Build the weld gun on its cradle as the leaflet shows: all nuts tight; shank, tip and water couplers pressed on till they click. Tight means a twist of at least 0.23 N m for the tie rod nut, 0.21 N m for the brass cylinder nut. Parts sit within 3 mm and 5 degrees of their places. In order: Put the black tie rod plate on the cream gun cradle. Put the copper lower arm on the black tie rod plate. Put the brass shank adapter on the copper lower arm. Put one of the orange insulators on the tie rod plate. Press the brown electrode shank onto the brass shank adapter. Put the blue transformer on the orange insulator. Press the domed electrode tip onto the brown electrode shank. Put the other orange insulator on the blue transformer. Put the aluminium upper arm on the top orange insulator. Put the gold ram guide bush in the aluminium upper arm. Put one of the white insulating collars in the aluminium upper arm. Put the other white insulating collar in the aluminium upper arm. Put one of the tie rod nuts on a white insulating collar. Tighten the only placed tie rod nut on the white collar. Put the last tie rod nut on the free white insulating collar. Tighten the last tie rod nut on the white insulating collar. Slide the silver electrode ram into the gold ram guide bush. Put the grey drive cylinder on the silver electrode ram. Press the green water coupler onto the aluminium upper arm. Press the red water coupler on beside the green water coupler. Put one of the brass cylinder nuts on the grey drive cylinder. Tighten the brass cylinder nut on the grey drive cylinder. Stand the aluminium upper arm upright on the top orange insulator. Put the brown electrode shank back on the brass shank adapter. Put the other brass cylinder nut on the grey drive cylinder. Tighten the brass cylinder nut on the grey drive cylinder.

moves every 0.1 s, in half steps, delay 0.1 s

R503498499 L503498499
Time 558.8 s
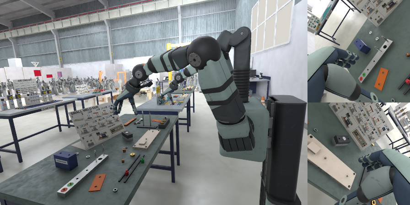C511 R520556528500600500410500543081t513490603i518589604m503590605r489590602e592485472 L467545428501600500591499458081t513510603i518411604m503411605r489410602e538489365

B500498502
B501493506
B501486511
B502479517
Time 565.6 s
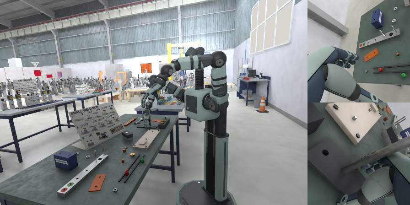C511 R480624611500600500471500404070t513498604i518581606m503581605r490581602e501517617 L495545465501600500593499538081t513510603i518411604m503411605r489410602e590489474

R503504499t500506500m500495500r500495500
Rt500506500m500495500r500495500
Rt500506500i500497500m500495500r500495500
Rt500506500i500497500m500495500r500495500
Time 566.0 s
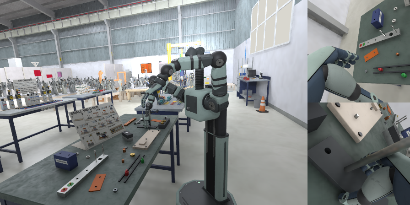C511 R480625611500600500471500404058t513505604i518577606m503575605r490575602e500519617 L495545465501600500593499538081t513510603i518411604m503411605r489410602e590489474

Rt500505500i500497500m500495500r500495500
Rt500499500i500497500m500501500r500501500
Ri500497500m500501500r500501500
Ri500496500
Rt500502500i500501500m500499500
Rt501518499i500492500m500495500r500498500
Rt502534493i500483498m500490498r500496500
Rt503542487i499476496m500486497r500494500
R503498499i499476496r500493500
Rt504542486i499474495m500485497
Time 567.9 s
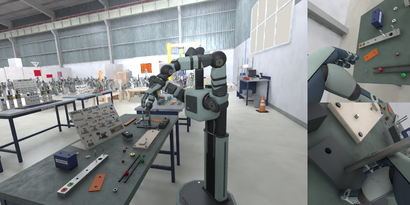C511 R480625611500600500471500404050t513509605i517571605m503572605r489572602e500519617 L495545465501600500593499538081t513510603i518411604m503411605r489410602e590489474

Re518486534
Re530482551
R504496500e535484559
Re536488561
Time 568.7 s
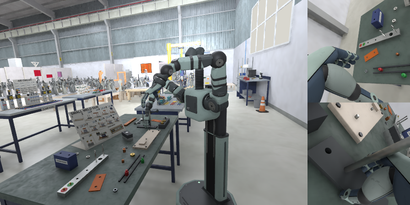C511 R480625612501600500471501404050t513509605i517571605m503572605r489572602e511514636 L495545465501600500593499538081t513510603i518411604m503411605r489410602e590489474

R497452489499506502500
R492450480499512502500t501542485r501494499
R485450472501520503500
R478460464501528503500
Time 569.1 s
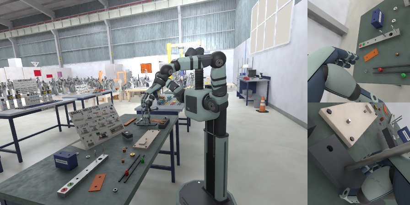C511 R479618610501600500467500406049t515509605i517571605m503571605r489571602e516509636 L495545465501600500593499538081t513510603i518411604m503411605r489410602e590489474

R473470452500536500500t499542485
R471476442500542500500
R476482438502546501500
R480486438501546503500
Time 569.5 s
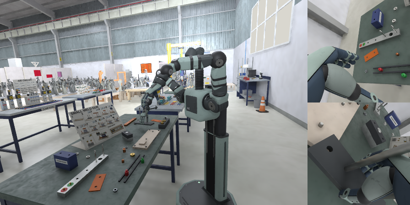C511 R473613600501600500443500417049t514509605i517571605m503571605r490571602e517504630 L495545465501600500593499538081t513510603i518411604m503411605r489410602e590489474

R486488439501546503500
R490490441501546503500
R497492440500546500500
R500492439500546500500
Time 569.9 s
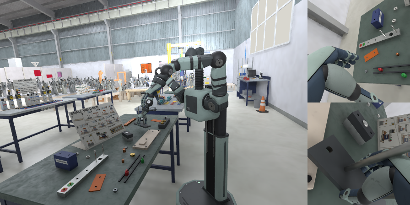C511 R468612587501600500418500442050t514509605i517571605m503571605r490571602e515501616 L495545465501600500593499538081t513510603i518411604m503411605r489410602e590489474

R504490439502546501500
R509490439502546501500e517496380
R517492441502548501500
R520490443502548501500t499542485i501475495m501486497
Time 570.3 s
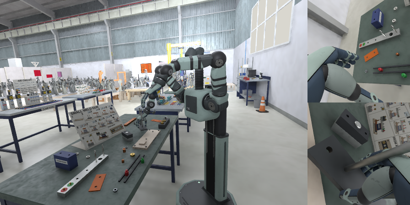C511 R468612573501600500404501473050t513509605i517571605m503571605r490571602e516498592 L495545465501600500593499538081t513510603i518411604m503411605r489410602e590489474

R525490443502548501500e541514399
R528492442501546503500e531518426
R527494448499542502500e520520447
R525496456500536500500e508522463
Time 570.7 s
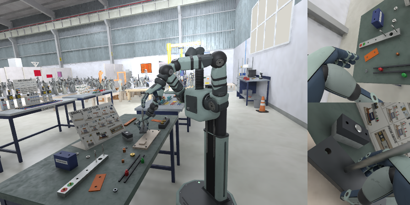C511 R473612560501600500400501508050t511509605i518571605m504572605r490572602e524500571 L495545464501600500593499538081t513510603i518411604m503411605r489410602e590489474

R521502468502528501500e491522478
R518506478502520501500e485524485
R510502489500510500500t503543485r499493500
hold
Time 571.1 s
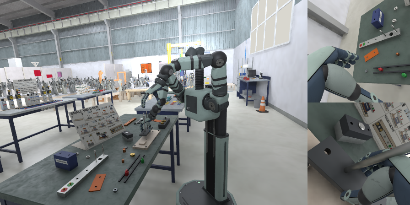C511 R478614551500600500404500529050t511509605i519571605m504572605r490572602e523504565 L495545464501600500593499538081t513510603i518411604m503411605r489410602e590489474

hold
hold
hold
hold
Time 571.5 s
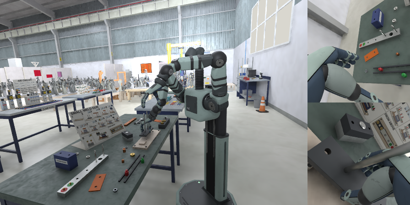C511 R478615551501600499405501530050t511509605i518571605m504572605r489572602e523505565 L495545464501600500593499538081t513510603i518411604m503411605r489410602e590489474

R501492503t504543485
R502492505503500499500
hold
hold
hold
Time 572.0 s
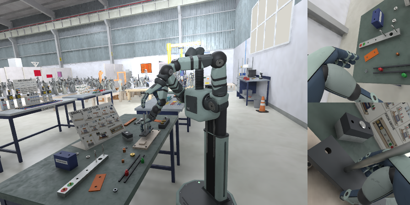C511 R478615551501600500405501530050t512509605i518571605m504572605r489572602e523505565 L495545464501600500593499538081t513510603i518411604m503411605r489410602e590489474

R513498496502502501500e493510496
R522504491504502502500e486518493
R525506490504502500500e489518490
R522502493504502500500e493516492
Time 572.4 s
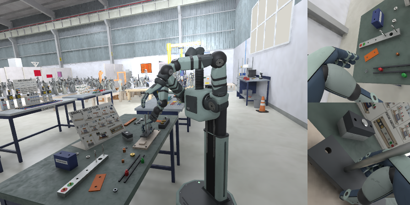C511 R481617550500600501405500532050t512509605i518571605m504571605r489572602e521506564 L495545464501600500593499538081t513510603i518411604m503411605r489410602e590489474

R516498495e494514495
R511496497503500499500e491510500
Re493506501
R504492502t504543485i498476495
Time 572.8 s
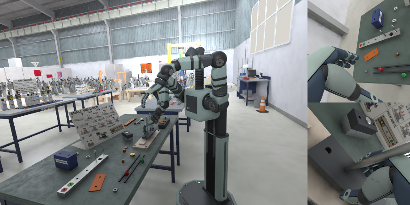C511 R483618549501600503405499532050t512509605i518571605m504571605r489572602e519509563 L495545464501600500593499538081t513510603i518411604m503411605r489410602e590489474

hold
hold
R505494503502498501500
R504494505502496501500
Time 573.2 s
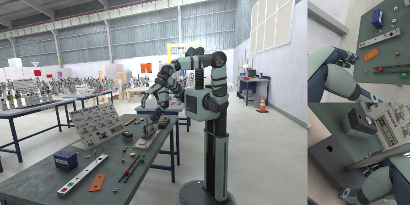C511 R483618549501600503405500532050t515509605i517571605m503571605r489571602e519509563 L495545464501600500593499538081t513510603i518411604m503411605r489410602e590489474

R503498504
R502500501e484512505
R502502501t500543485r501494499e478516509
R502504501e481516506
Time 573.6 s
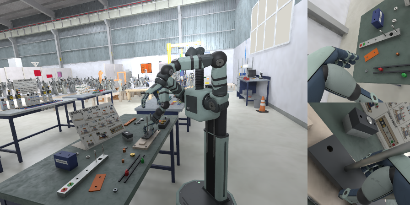C511 R483619549500600504405499531049t515509605i516571605m503571605r489571602e518510563 L496545464501600500593499538081t513510603i518411604m503411605r489410602e590489474

R502508501e489516499
R502512501e494516495
Re497512494
hold
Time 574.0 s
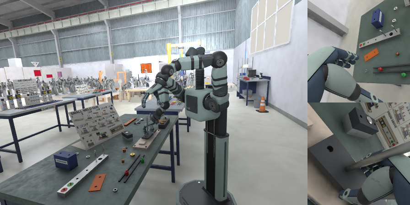C511 R483619549499600504405498531049t514509605i516571605m503571605r489570602e516511564 L496545464501600500593499538081t513510603i518411604m503411605r489410602e589489474

Rt499543485i501476496m501487498
hold
R504508502499498497500
R504498502499494497500
R501488503501490498500
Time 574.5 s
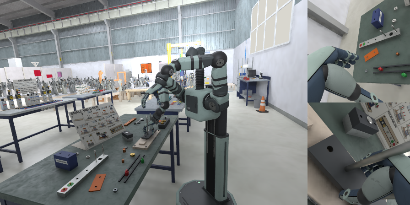C511 R483619549500600504405499530050t514509605i517571605m503571605r489570602e516511565 L496545464501600500593499538081t513510603i518411604m503411605r489410602e589489474

R493484505
R484478510
R477474510
R477476510
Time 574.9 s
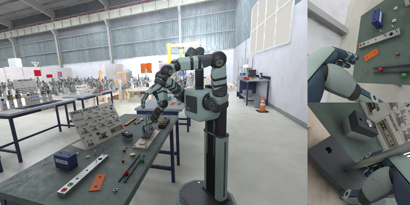C511 R481617550501600504404500527050t512509605i518571605m503571606r490571602e515509567 L495545464501600500593499538081t513510603i518411604m503411605r489410602e590489474

R483482507
R491486504
R496488503
hold
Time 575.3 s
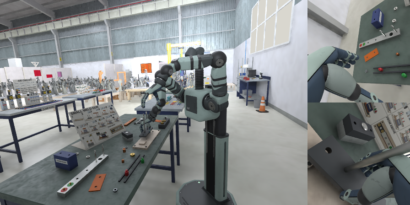C511 R477615551501600504404500527050t512509605i518571605m504571606r490571602e515508570 L495545464501600500593499538081t513510603i518411604m503411605r489410602e590489474

hold
R515498497500502500500
R526504493500504500500
R531506491502506501500
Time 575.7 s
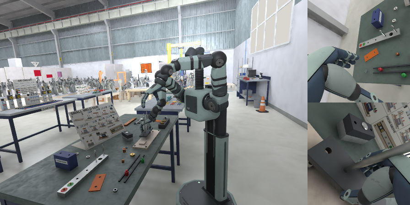C511 R479616551501600503404500528050t512509605i518571605m504571606r490572602e515508570 L495545465501600500593499538081t513510603i518411604m503411605r489410602e590489474

R526502493501506503500
R520498497
R512496499
R506494501
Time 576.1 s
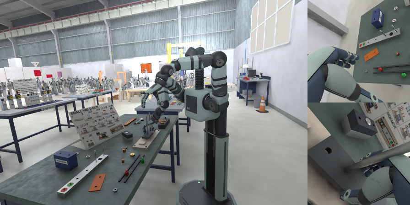C511 R483618549500600503405499530050t512509605i518571605m504571606r490572602e516510565 L495545464501600500593499538081t513510603i518411604m503411605r489410602e590489474

hold
hold
hold
R502494501501502498500
R502496501
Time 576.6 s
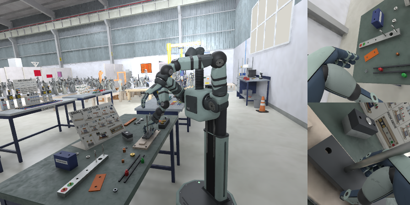C511 R483618549500600503405499531050t512509605i518571605m504571606r490572602e517510565 L495545464501600500593499538081t513510603i518411604m503411605r489410602e590489474

R504498502
R504500502
R503502504
R501502503
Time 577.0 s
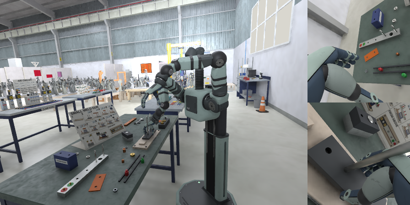C511 R484620549501600504405500531050t512509605i518571605m504571606r490572602e516511564 L495545464501600500593499538081t513510603i518411604m503411605r489410602e590489474

R502500501
R502500501
Rt502543485r500494500
hold
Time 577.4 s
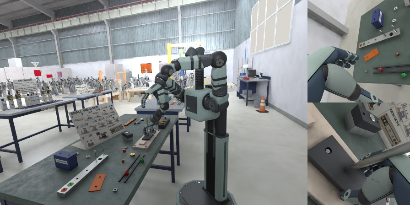C511 R483621549500600504405499531050t512509605i518571605m504571606r490572602e515513563 L496545464501600500593499538081t513510603i518411604m503411605r489410602e590489474

hold
R502502501500502500500t501533492i500481498m500489498r500495500
Rt500512499i500494500m500496500r500498500
R502500501500500500500t501500500i500501500m500501500r500501500
Rt500499500
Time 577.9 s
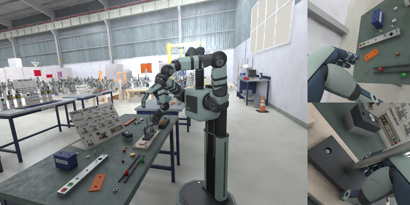C511 R483621549500600503405499532051t512508605i518571606m503572606r490572602e515513563 L496545464501600500593499538081t513510603i518411604m503411605r489410602e590489474

R504500502i500501500m500501500r500501500
Ri500501500m500501500r500501500
Rt500499500i500503500m500503500r500503500
R502494501t500495499i500507500m500506500r500506500
R501476503t501491500i500509500m500508500r500508500
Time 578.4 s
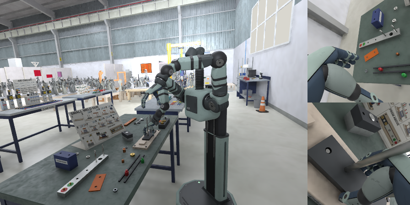C511 R484622549500600503405499532056t512506605i518574606m503574606r490574602e515513563 L496545464501600500593499538081t513510603i518411604m503411605r489410602e590489474

R501452503t501495500i500505500m500505500
R501428503t500499500i500501499m500501499r500502500
R501410503t500503500i500499500r500498500
R503400504t500506500i500496500m500496500r500494500
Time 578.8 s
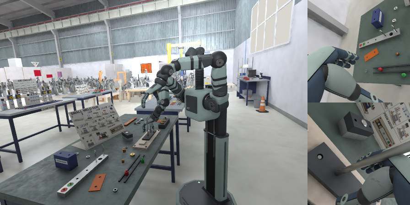C511 R483612549500600503405499532069t513499604i518581605m503581606r489582602e519506568 L495545464501600500593499538081t513510603i518411604m503411605r489410602e590489474

R501398507t500506500i500493500m500493500r500491500
R494398517t500505500i500490500m500490500r500494500
R484402530t500505500i500495500m500495500r500495500
R478412543t500504500i500495500m500495500r500496500
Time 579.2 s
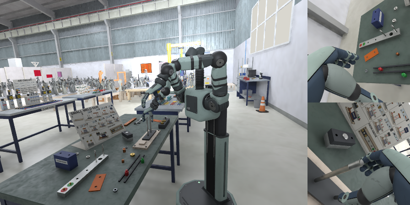C511 R483590550500600503405499532055t513506604i518574605m503573605r490573602e529493581 L496545464501600501593499538081t513510603i518411604m503411605r489410602e590489474

R476426551t500506500m500499500
R476452555t501518498i500489499m500494499
R475478557t500502500i500498500m500499500
R467506568499498502500t500496500i500502500
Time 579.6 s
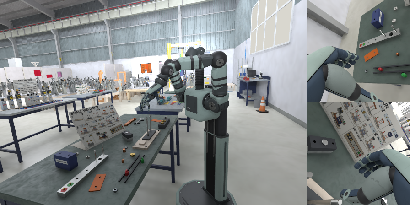C511 R478574561501600503405500532041t513514604i518567605m503569605r490570602e535487596 L496545464501600500593499538081t513510603i518411604m503411605r489410602e589489474

R460526581e466516561
R459536587e461522563
R459540589
R459540589
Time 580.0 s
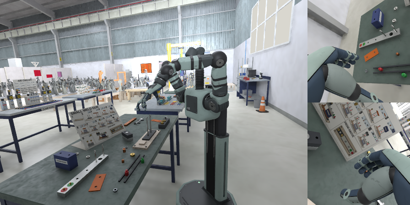C511 R470579577500600503405499531045t513511604i518568605m503568605r490570602e529490609 L495545464501600500593499538081t513510603i518411604m503411605r489410602e589489474

R460538585
R459538584497500501500
R458538586
R459538587
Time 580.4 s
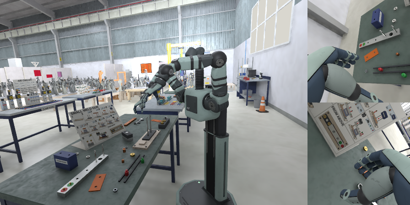C511 R460588596500600502405500531045t513511604i518569605m503569605r490570602e523496623 L496545464501600500593499538081t513510603i518411604m503411605r489410602e590489474

R460538585
R459538584
R459538584499500502500e488548554
R459538587e489550551
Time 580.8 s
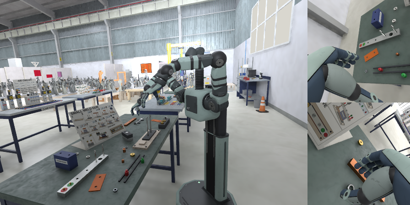C511 R451597616501600502405500531045t513511604i518569605m503569605r490570602e520505636 L495545465501600500593499538081t513510603i518411604m503411605r489410602e590489474

R459538587e490548542
R459538584
R459538584497500501500
R459538584
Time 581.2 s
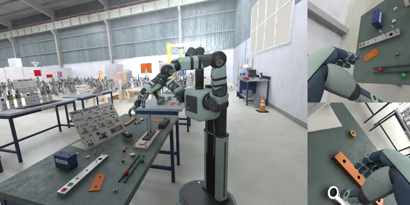C511 R441606635500600501405500531045t513511604i518569605m503569605r490570602e518515645 L495545465501600500593499538081t513510603i518411604m503411605r489410602e590489474

R460536581
R468530571
R476522555
R488510528
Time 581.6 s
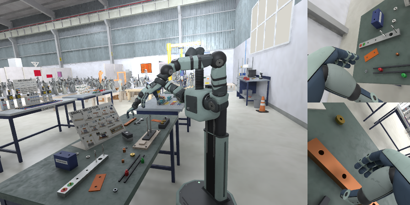C511 R433614653501600500405501531045t513511604i518569605m503569605r490570602e514525649 L495545465501600500593499538081t513510603i518411604m503411605r489410602e590489474

hold
hold
hold
R503498499
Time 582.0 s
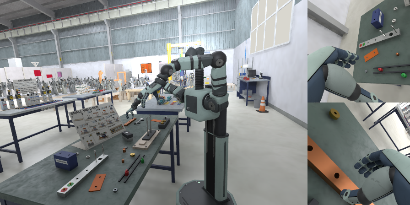C511 R431616657500600500405500531045t513511604i518569605m503569605r490570602e513527649 L495545465501600500593499538081t513510603i518411604m503411605r489410602e590489474

hold
R502508501500502500500
R504524500
R506530501
